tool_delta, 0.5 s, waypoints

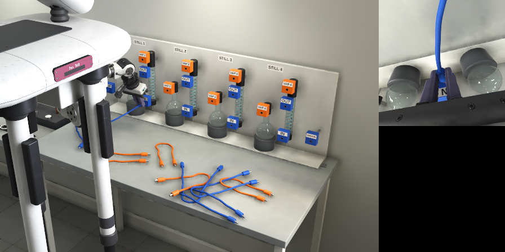R -218 892 2033, 22 90 36, -85 0 52, 14. Base. Camera 999, 0 44 90, 100 -1 0

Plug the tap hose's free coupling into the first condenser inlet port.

R491501504500499500486 B500500500
